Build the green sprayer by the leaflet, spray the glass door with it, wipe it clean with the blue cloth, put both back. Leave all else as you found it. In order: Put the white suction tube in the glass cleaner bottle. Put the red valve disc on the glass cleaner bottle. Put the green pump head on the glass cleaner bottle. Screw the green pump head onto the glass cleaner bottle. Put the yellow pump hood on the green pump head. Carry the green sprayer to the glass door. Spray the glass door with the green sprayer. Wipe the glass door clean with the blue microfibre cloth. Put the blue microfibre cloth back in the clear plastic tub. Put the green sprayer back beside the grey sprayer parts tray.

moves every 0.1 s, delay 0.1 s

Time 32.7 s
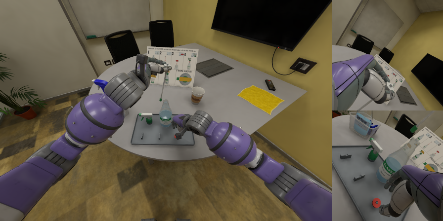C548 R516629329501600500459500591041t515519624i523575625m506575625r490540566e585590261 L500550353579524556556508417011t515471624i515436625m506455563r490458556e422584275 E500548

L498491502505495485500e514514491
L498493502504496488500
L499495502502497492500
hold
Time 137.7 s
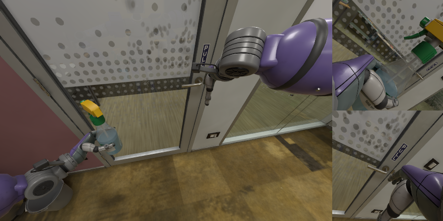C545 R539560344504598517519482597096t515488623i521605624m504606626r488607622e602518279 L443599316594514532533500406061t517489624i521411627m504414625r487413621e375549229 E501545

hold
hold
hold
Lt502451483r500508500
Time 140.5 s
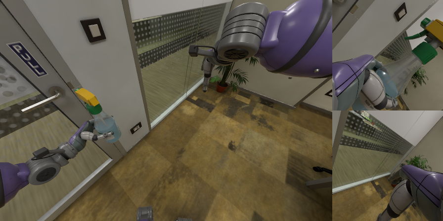C548 R538559345503598517517482597096t515488623i521605624m504606625r488607622e601516281 L442598316593514534534500406061t515489624i521411627m504414625r487412621e375548227 E500548

B513472457
B511475462
B510479467
B508483473
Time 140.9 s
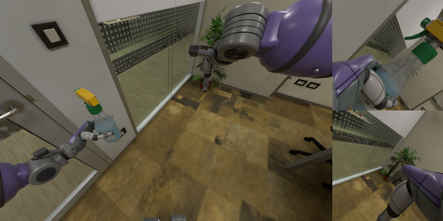C548 R538559345503598517517483597096t515488623i521605624m504606626r488607622e601516281 L442598316593514534534500406061t515489624i521411627m504414625r487412621e375548227 E500548

B506488480
B504492488
B502496494
B503498495
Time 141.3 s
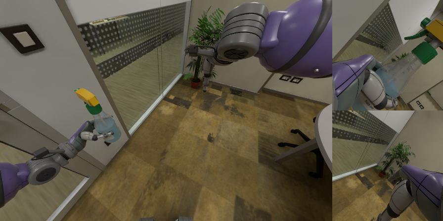C548 R538559345503598517517483597096t515488623i521605624m504606626r488607622e601516281 L442598316593514534534500406061t515489624i521411627m504414625r487412621e375548227 E500548

B508498488
B515496478
B523494466
B531492455
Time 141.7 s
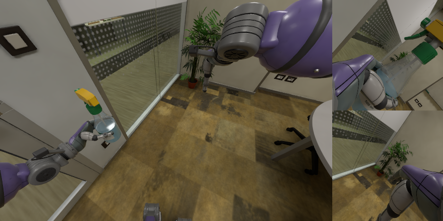C548 R538559346504598518517482597096t515488623i521605624m504606626r488607622e602516282 L442597316593514534534500406061t515489624i521411627m504414625r487412621e376548228 E500548

B537491446
B542489437
B546487431
B550485426
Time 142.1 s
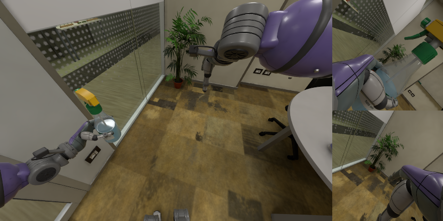C548 R538559346504598517517482597096t515488623i521605624m504606626r488607622e602516282 L442598316593514534534500406061t515489624i521411627m504414625r487412621e376548228 E500548

B554484419
B555484418
B555483417
B557483415
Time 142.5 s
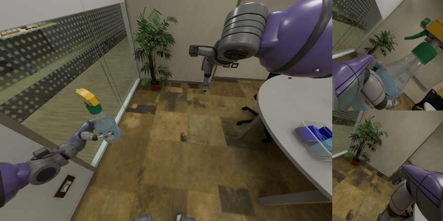C548 R538559345503598517517483597096t515488623i521605624m504606626r488607622e601516281 L442598316593514534534500406061t515489624i521411627m504414625r487412621e376548227 E500548

B554484419
B552485421
B549486427
B545487432
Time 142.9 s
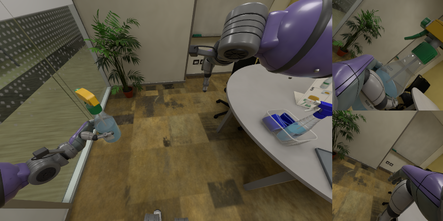C548 R538559345503598517517483597096t515488623i521605624m504606625r488607622e601516281 L442598316593514534534500406061t515489624i521411627m504414625r487412621e376548227 E500548

B541488439
B535490448
B528493458
B521495468
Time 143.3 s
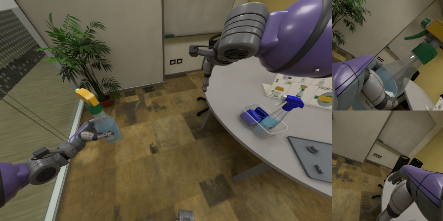C548 R538559345503598517517483597096t515488623i521605624m504606626r488607622e601516281 L442598315593514534534500406061t515489624i521411627m504414625r487412621e375548227 E500548

B514497479
B507499490
B504501494
B506505488
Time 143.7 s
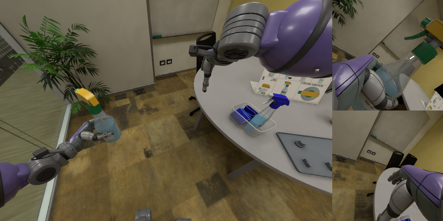C548 R538559345503598517517483597096t515488623i521605624m504606626r488607622e601516281 L442598315593514534534500406061t515489624i521411627m504414625r487412621e375548227 E500548

B513510476
B520515465
B526519454
B531522445
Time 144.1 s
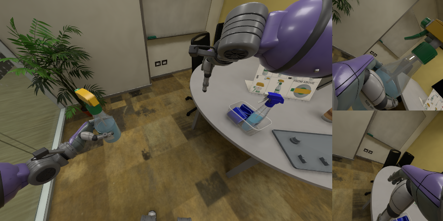C548 R538559346503598517517482597096t515488623i521605624m504606626r488607622e601516282 L442597316593514534534500406061t515489624i521411627m504414625r487412621e375548228 E500548

B536524438
B540527431
B543529424
B546531419
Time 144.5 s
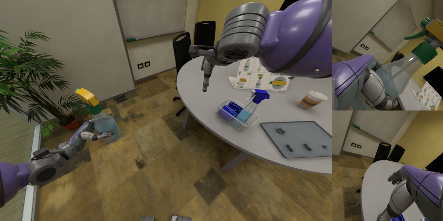C548 R538559346503598517517482597096t515488623i521605624m504606626r488607622e601516282 L442597316593514534534500406061t515489624i521411627m504414625r487412621e375548228 E500548

B548532417
B548532417
B548532417
B546531419
